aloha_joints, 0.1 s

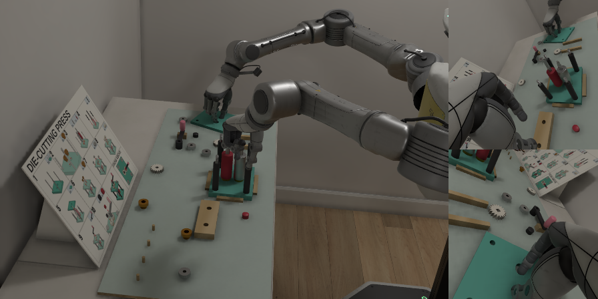R joints 71 72 -75 89 114 -45 -33, 702 -343 26, 1 3 -100, 57 82 3, 8, tips 15 32 135, 17 65 135, 7 47 80, -11 44 72. L joints 110 84 -95 120 110 -46 6, 592 234 231, 0 0 -100, -65 76 0, 17, tips 15 -28 134, 17 -74 136, 7 -47 80, -11 -44 71. Torso joints 588. Base. Camera 561 1412 958, 6 -86 -51, -99 -10 5
[1.915, 1.468, -1.664, 2.100, 1.912, -0.806, 0.106, 0.16, 0.015, -0.028, 0.134, 0.017, -0.074, 0.136, 0.007, -0.047, 0.080, -0.011, -0.044, 0.071, 1.241, 1.254, -1.313, 1.561, 1.993, -0.789, -0.581, 0.08, 0.015, 0.032, 0.135, 0.017, 0.065, 0.135, 0.007, 0.047, 0.080, -0.011, 0.044, 0.072, 0.588, 0.000, 0.000, 0.000]

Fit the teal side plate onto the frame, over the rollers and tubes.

[1.915, 1.468, -1.665, 2.100, 1.911, -0.805, 0.105, 0.16, 0.015, -0.027, 0.134, 0.016, -0.073, 0.136, 0.006, -0.047, 0.080, -0.011, -0.044, 0.070, 1.283, 1.278, -1.408, 1.633, 1.885, -0.671, -0.370, 0.07, 0.016, 0.034, 0.134, 0.015, 0.069, 0.136, 0.007, 0.047, 0.081, -0.011, 0.044, 0.072, 0.588, 0.000, 0.000, 0.000]
